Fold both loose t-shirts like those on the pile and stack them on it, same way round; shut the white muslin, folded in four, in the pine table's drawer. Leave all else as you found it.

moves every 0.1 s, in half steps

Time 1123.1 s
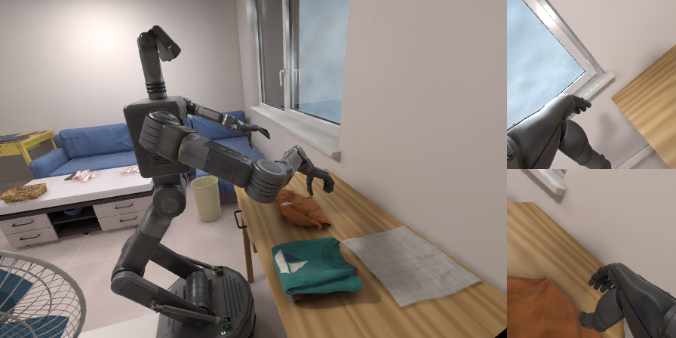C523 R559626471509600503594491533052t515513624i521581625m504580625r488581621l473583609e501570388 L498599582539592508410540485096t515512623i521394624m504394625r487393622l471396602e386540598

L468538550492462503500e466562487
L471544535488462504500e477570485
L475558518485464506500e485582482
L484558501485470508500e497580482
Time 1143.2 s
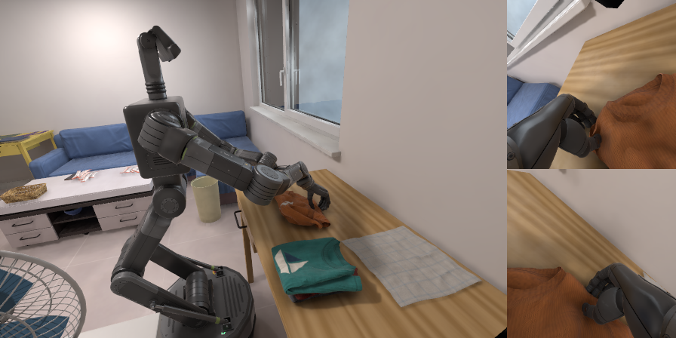C523 R559648475498600500597502525018t514529625i521564625m504561625r488563622l472566609e499579402 L521648514496600494448493415018t515471624i521438626m504438625r488438622l472434609e449598547

R493508497t501506500i500496500m500495500r500495500l500494500 L495504493t499498501i500506500m500505500r500506500l500506500
R491508495t501506500i500495500m500495500r500495500l500494500e499498494 L495504493t500498501i500506500m500505500r500506500l500506500
R491508495t501507499i500495500m500495500r500495500l500494500 L495504495t500498501i500506500m500505500r500506500l500506500
R493510497t501506500i500495500m500495500r500495500l500494500 L495506495t500497500i500507499m500505500r500506500l500506500
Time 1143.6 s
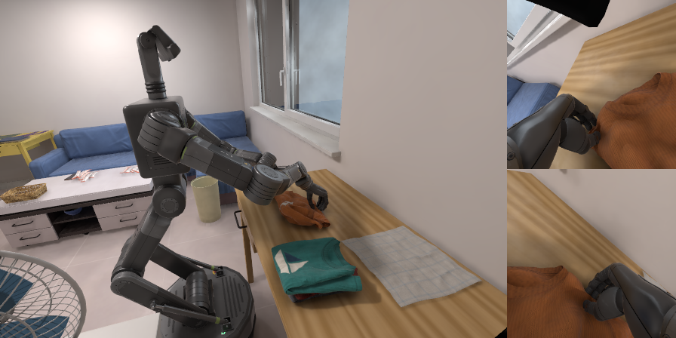C523 R558648475499600500597501525007t514535625i521558625m504555626r488556622l472559609e499579401 L521648513497600494448493415008t515466624i521443626m504444625r488445622l472441609e449598546

Rt501506500i500495500m500495500r500495500l500494500 Lt500497500i500508499m500505500r500506500l500506500
R497508496t501501500i500495500m500494500r500495500l500494500 Lt500496501i500508499m500505500r500506500l500506500
Ri500494500m500494500r500495500l501494500 L498506498i500507499m500506500r500505500l501506500
Rt501499499i500494499m500494499r500495500l501495500 Lt499495500m500506499l501505500
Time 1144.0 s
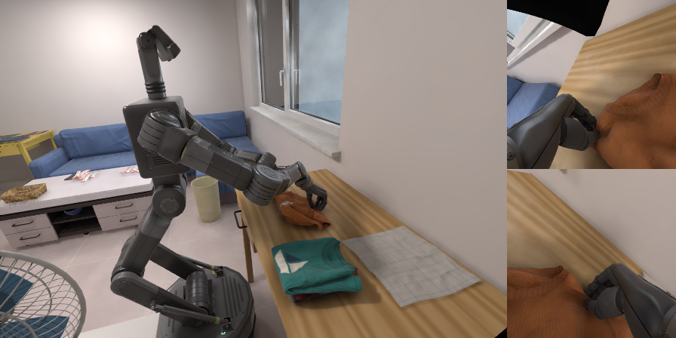C523 R558648475499600500597501525001t514536625i521553626m504550626r488550622l472551610e499579400 L521648513497600494448493415001t515464625i522448626m504448627r487452622l472449610e449598546

Ri500493499r500496500 Lt500492497i499508497m500504498
Rt501508498i500496498m500497498 Lt502480492i498514494m501507496
Rt502520494i499491497m500495497 Lt503469486i497520491m501510494
Rt504531487i499487493m501492495 Lt504468485i497520491
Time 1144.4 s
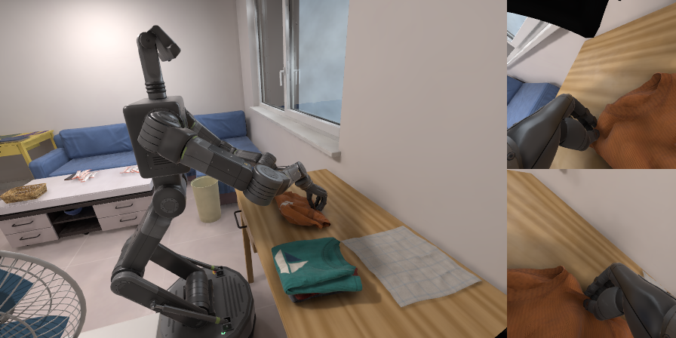C523 R557648474499600500597501525000t514537624i521550625m504548626r488547622l473549610e499579400 L521648512497600494448493415000t515462624i522450626m504450626r488453622l473451610e449599546

R498508498t504532485i499484492m501491495
Rt504532485i497484492
Rt504530486i495485493 Lm501509495
hold
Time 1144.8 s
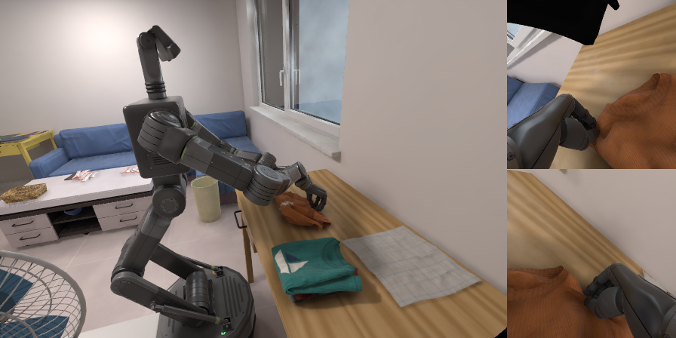C523 R557648474499600500597501525000t515540624i524550625m504549626r488547622l473549610e499579400 L521648512497600494448493415000t515461624i521450626m505450626r488453622l473451610e449599546

hold
Rm501490495
hold
hold
hold
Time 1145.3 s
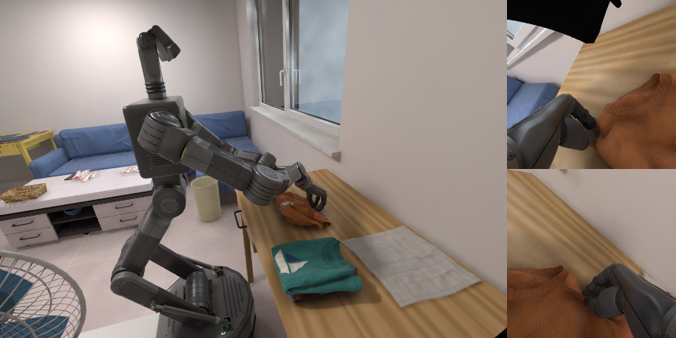C523 R557648474499600500597501525000t515540624i524550625m502547625r488547622l473549610e499579400 L521648512497600494448493415000t515461624i521450626m505450626r488453622l473451610e449599546

R500498500 L501494504
R498488500502500498500 L501482504502502500500
R498478500501500496500 L505470505504504497500
R498468498501502496500 L507462503505506495500e512484514
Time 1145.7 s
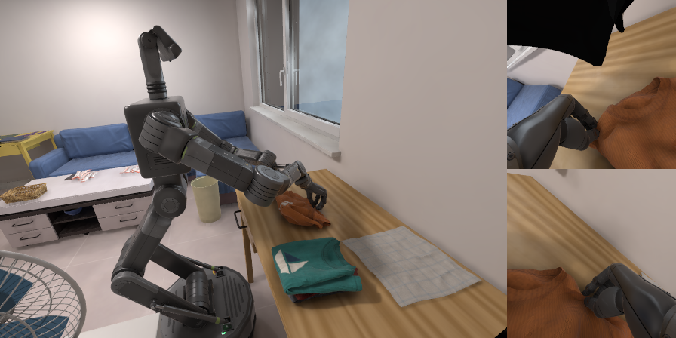C523 R557646474500600500597500525000t515541624i525550625m502547625r488547622l473549610e499579399 L522645513497600496447495416000t515461624i521450626m505450626r488453622l473451610e450598547

R498462498501502496500 L507458503505508495500
R496460499501500494500 L507460505506510497500
R495460497501498494500 L507460507506512497500
R493462495501496496500 L509462507505512495500
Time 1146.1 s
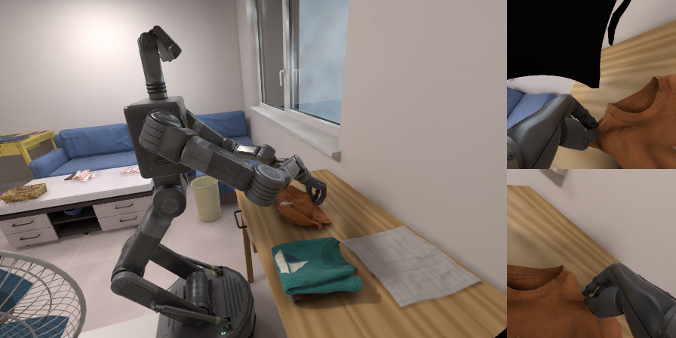C523 R557638474504600501597496525000t515541624i525550625m502547625r488547622l473549610e500577396 L523637514500600500440500420000t515461624i521450626m505450626r488453622l473451610e452595550

R491464493501494496500 L509464507505514495500
R491464491501494496500 L509466507505514495500
R491466491501492496500e502482475 L509472507506514497500
R489468492501492496500e502482475 L509476505505514495500
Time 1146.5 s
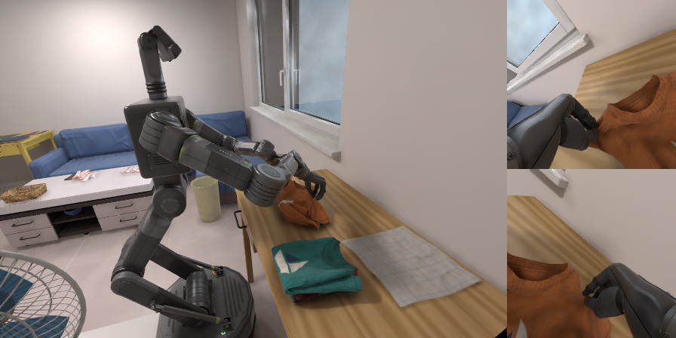C523 R556631472507600502595493530000t515541624i525550625m502547625r488547622l473549610e500574391 L526631516503600504433505426000t515461624i521450626m505450626r488453622l473451610e453592553

R489474492501494496500 L509480505503514495500
R491482491500494498500 L505484505502512498500
R493488495
L500496502
